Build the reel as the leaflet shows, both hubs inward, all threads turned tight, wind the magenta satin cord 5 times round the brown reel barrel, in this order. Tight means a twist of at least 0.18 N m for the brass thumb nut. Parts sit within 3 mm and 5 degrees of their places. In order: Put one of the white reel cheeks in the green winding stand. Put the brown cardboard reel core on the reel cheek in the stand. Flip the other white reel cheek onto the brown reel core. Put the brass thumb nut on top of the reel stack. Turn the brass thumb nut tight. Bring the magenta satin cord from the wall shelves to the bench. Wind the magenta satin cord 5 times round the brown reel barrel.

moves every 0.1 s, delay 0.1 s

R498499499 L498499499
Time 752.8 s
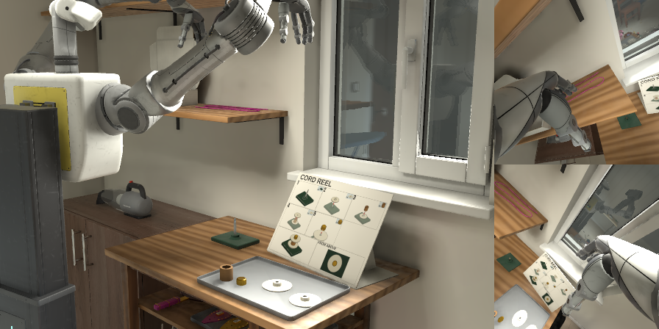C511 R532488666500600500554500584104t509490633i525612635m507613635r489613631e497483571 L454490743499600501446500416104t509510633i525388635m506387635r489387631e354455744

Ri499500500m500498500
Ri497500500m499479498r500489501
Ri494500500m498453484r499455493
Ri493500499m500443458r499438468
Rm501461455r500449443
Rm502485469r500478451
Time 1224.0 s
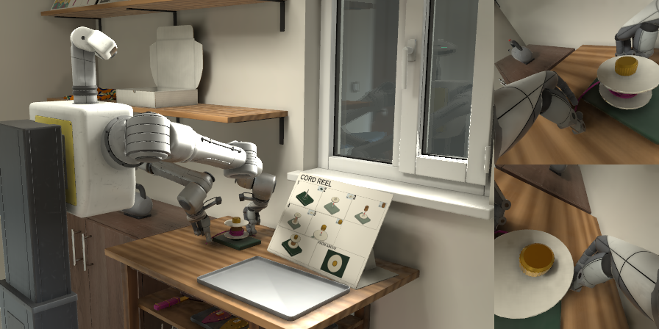C511 R503665764501600491468508594000t519545624i519556625m507548568r489547560e493576667 L465664742529596506522500402007t517466622i518432623m507453580r489457571e390587761

Rt502517492
Rt502517492
Rt502517491
Rt502517491 Lt500501500i500499500
Rt502517491 Lt499505500i499496500
Rt502517492 Lt499507500i499494500
Rt502517492
Rt502517491
Rt502517491
Rt502517491
Rt502517492
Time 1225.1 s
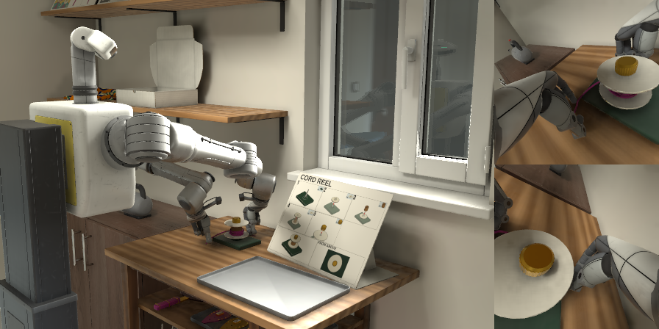C511 R503665764501600491468508594000t519545624i519556625m507548568r489547560e493576667 L465664742529596506522500402017t516473622i517426623m507453580r489457571e390587761

Rt502517492
Rt502517491
Rt502517491
Rt502517491
Rt502517492
Rt502517492
Rt502517491
Rt502517491
Rt502517491
Rt502517492 L500495499e504494501
Rt502517492 L500488499e508483504
Rt502517491 L499484500e509477505
Rt502517491 L498484501e508475506
Rt502517491 L495486503500503500500e501478507
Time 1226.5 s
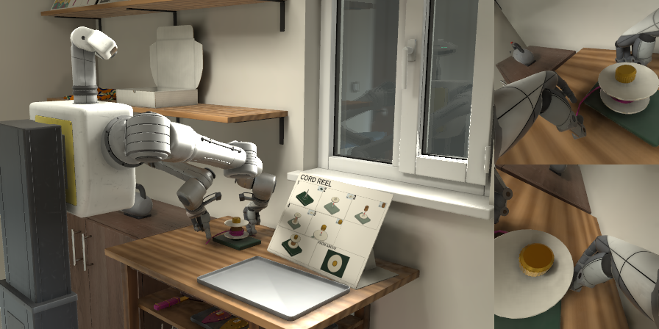C511 R503665764501600491468508594000t519545624i519556625m507548568r489547560e493576667 L465659742529595506522500402017t516473622i517426623m507453580r489457571e393581762

Rt502517492 L492488505500508500500
Rt502517492 L487488510500513499500
Rt502517491 L482488514500516498500
Rt502517491 L480488517500517498500
Rt502517491 L482488520500518498500
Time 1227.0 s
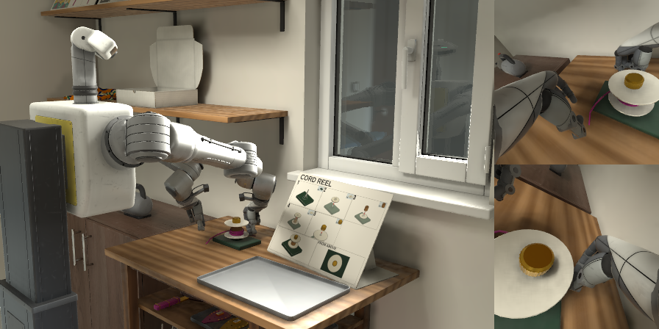C511 R502665764501600491468508594000t519545624i519556625m507548568r489547560e493576667 L457653749532595499498500400017t516473622i517426623m507453580r489457571e380567770

Rt502517492 L488490522499519497500
Rt502517492 L492492524498519496500
Rt502517491 L497494527498518496500e459485506
Rt502517491 L501495530497518495500e466486503
Rt502517491 L504497532497518495500
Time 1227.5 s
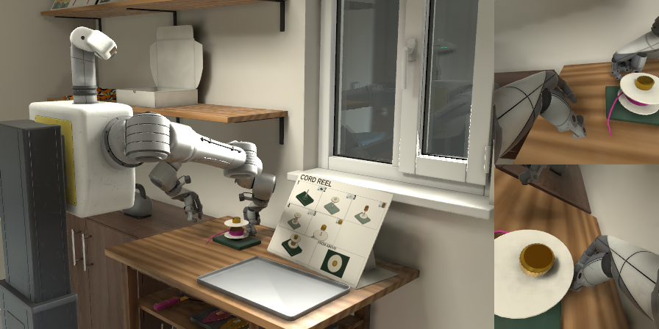C511 R503665764501600491468508594000t519545624i519556625m507548568r489547560e493576667 L454649760535593487467499406017t516473622i517426623m507453580r489457571e362558774

Rt502517492 L506497533497518495500
Rt502517492 L508498533496518494500
Rt502517491 L508498533496518494500
Rt502517491 L509497532497517494500
Rt502517491 L510496533498515494500
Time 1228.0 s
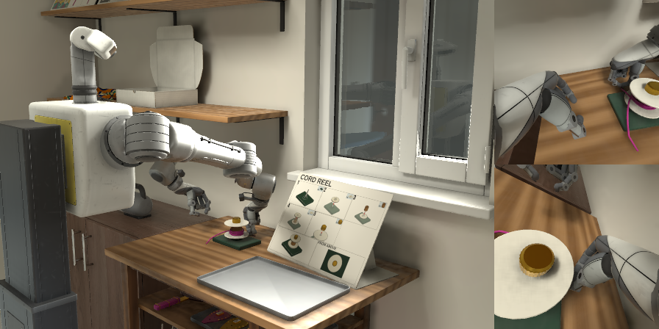C511 R502665764501600491468508594000t519545624i519556625m507548568r489547560e493576667 L457649777535588469437498422017t516473622i517426623m507453580r489457571e357548774

Rt502517492 L508495529499512495500e555473492
Rt502517492 L506494520500509497500e539488493
Rt502517491 L502497509500506499500e521498496
Rt502517491 Le511501498
Rt502517491 L499500499500500500500
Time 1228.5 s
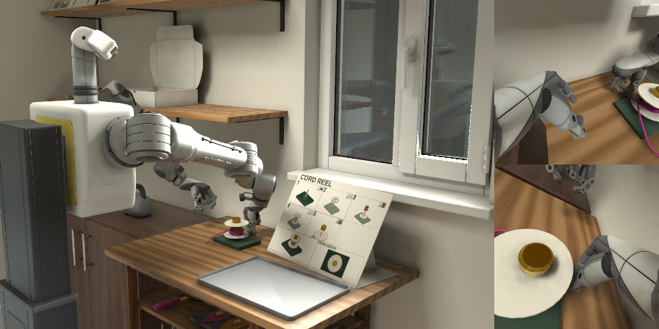C511 R503665764501600491468508594000t519545624i519556625m507548568r489547560e493576667 L459648788534585460424500435017t516473622i517426623m507453580r489457571e376536772

Rt502517492
Rt502517492
Rt502513493i503488492m500500501r500499501
Rt500503496i501499496m500497504r500498505
Rt499492499i499508499m500497508r500497509
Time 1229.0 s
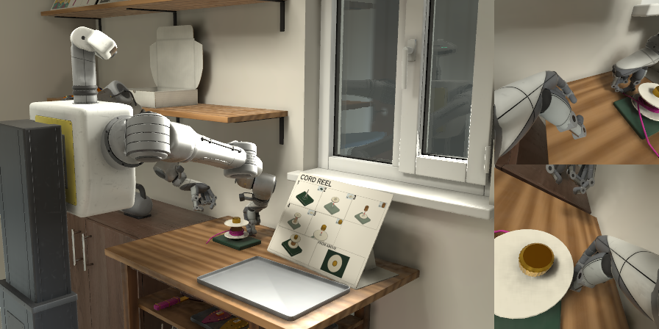C511 R503665764501600491468508594000t519544624i519556624m507548568r489546561e493576667 L460648788534585460424500435017t516473622i517426623m507453580r489457571e376537772

Rt499490499i499511500m499500507r500499507
Rt498490500m499501505r500499506
Rt499496500
Rm500500502
Rm500500503
hold
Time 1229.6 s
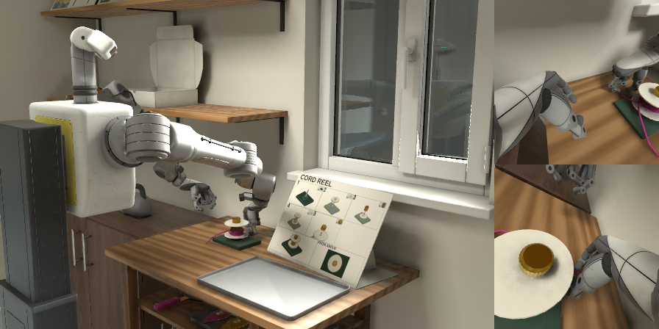C511 R503665764501600491468508594006t517535622i519568624m507546579r489543571e493576667 L460648788534585460424500435017t516473622i517426623m507453580r489457571e376537772

hold
Ri500499500m500501501
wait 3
Rt499498500i499502500
Rt499494500i499506500
Rt499493500i499506500
hold
hold
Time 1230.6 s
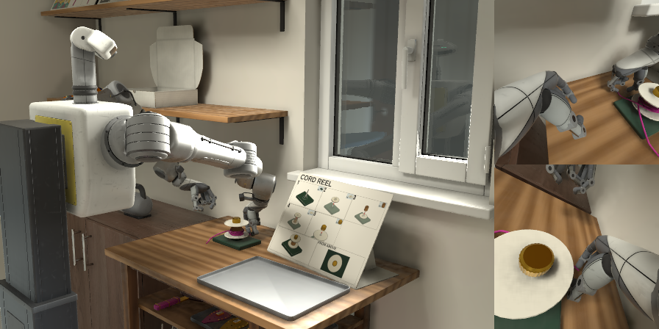C511 R503665764501600491468508594015t516529622i518573624m507547580r489543571e493576667 L460648788534585460424500435017t516473622i517426623m507453580r489457571e376537772

hold
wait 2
R497497497500499500500
R496497498
R495498500
R495498500500499500500
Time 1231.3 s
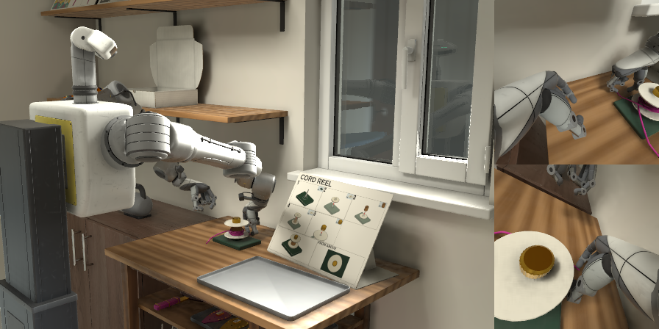C511 R502665765501600491467508594017t516527622i518574624m507547580r489543571e492577668 L460648788534585460424500435017t516473622i517426623m507453580r489457571e376537772

R495498499
R495498498
R496498498
hold
hold
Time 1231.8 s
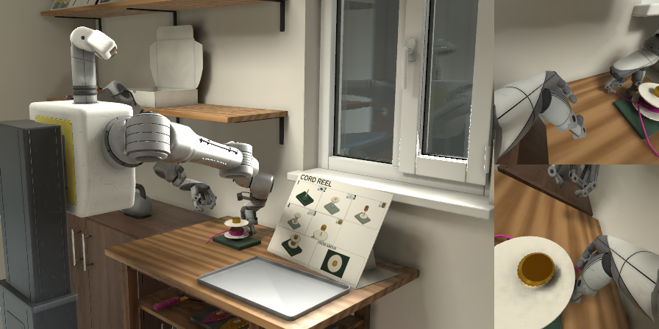C511 R500665766501600491466509594017t516527622i518574624m507547580r489543571e490577669 L460648788534585460424500435017t516473622i517426623m507453580r489457571e376537772

hold
R498497497500499499500
R497497498
R496497498500499500500
R496498498
R496498498
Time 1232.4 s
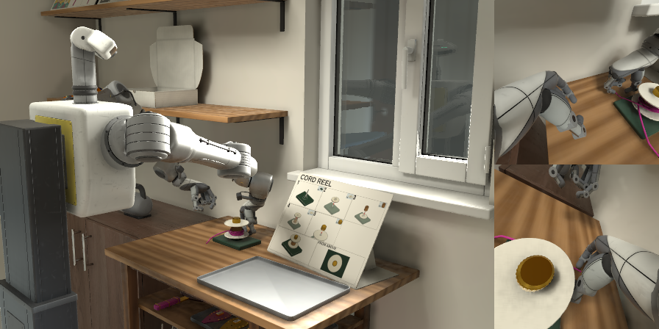C511 R499665766501600491465509593017t516527622i518574624m507547580r489543571e488578670 L460648788534585460424500435017t516473622i517426623m507453580r489457571e376537772

R496498497
hold
R498497496
hold
hold
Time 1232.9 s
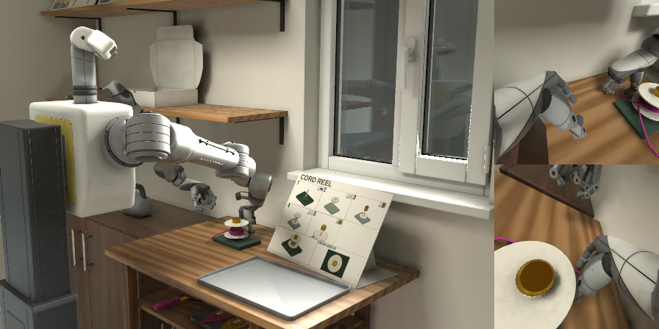C511 R499665767501600491465509593017t516527622i518574624m507547580r489543571e487578671 L460648788534585460424500435017t516473622i517426623m507453580r489457571e376537772

L498500491500496501500
L497501483501492501500
L495502475501489501500
L493503470500488502500e453539507
L492503466501486503500e456548501
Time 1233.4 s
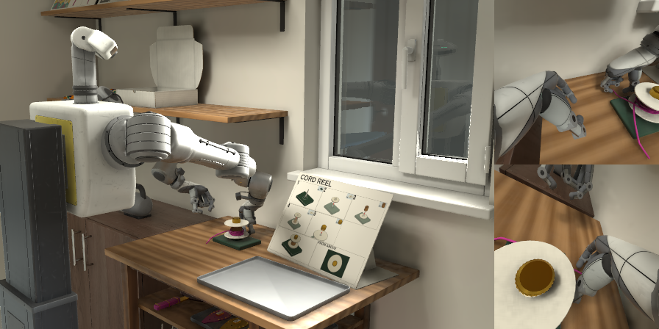C511 R499665767501600491465509593017t516527622i518574624m507547580r489543571e487578671 L459649781537586466433499426017t516473622i517426623m507453580r489457571e365542774

L494502464502483502500e466548498
L495501465502482502500e483541496
L496502464502482502500e499533496
L498503464502482502500
L500504465502482502500
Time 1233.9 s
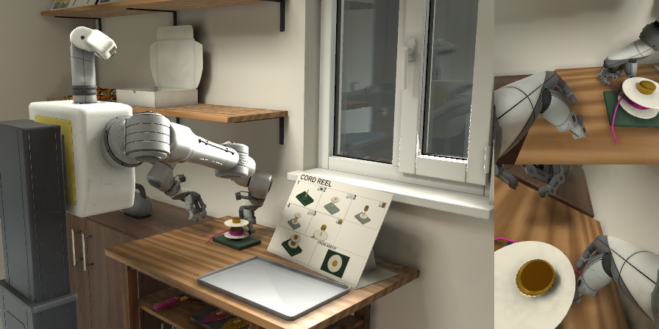C511 R499665767501600491465509593017t516527622i518574624m507547580r489543571e487578671 L455651762542589482463499407017t516473622i517426623m507453580r489457571e351566773

L503505469502482501500e530524496
L506506474501482500500e535523494
L509506478501482500500
L510507480501482499500
R498498497500499500500 L511508482501482498500
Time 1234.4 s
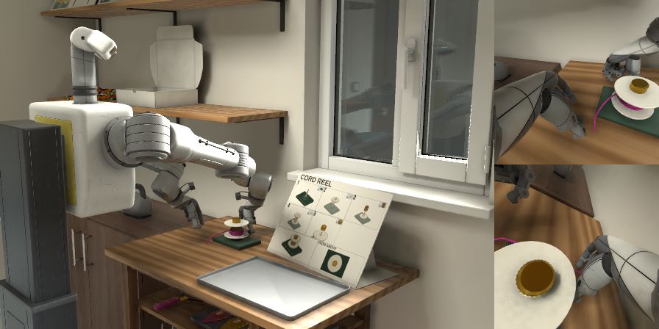C511 R499665767501600491465509593017t516527622i518574624m507547580r489543571e487578671 L458654751545589497492500400017t516473622i517426623m507453580r489457571e362577770

L512508483500482499500
R498498496 L512508485500483499500e535519486
L511507487501486499500e534510488
L508506490501490499500e528503491
L505506493500494500500e520500494
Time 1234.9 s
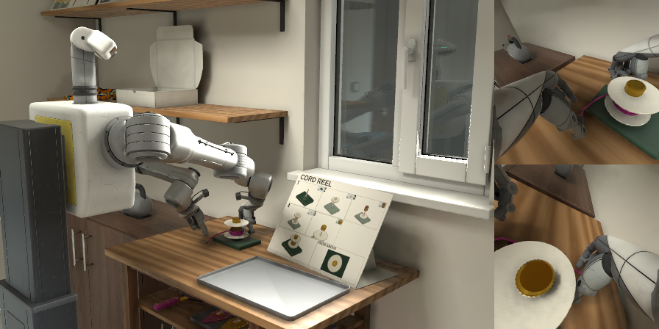C511 R499665767501600491464509593017t516527622i518574624m507547580r489543571e486578671 L464658745547588511524500403017t516473622i517426623m507453580r489457571e381588763

L503507496500496500500e514500496
L501509497500497500500e511500496
L501509498500498500500e510500496
L501509498501498500500e510500496
L502507495501498500500e512501495
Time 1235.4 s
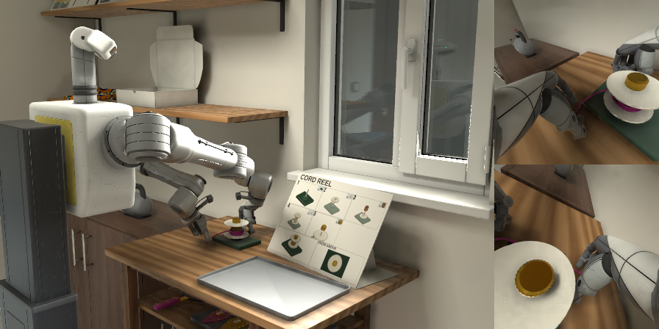C511 R498665767501600491464509593017t516527622i518574624m507547580r489543571e486578671 L464663744546588514529500404017t516473622i517426623m507453580r489457571e386588762

L503504491500498501500e514500495
L504501489500497501500e516499494
L504500488500498500500e516498494
L504499487500498500500e515498494
L504499488500498500500e515499493
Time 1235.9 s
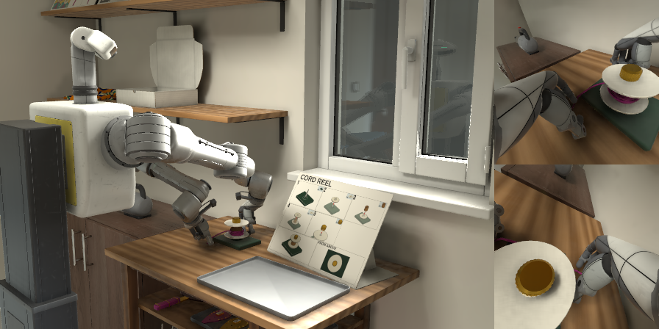C511 R498665767501600490464509593017t516527622i518574624m507547580r489543571e486578671 L466665740545588516533500405017t516473622i517426623m507453580r489457571e393588759

L506499488500498500500e516497493
L506499488500498500500e516497493
L506499488e516497492
L506498489500499500500e515497493
L504498492500499500500e511498494
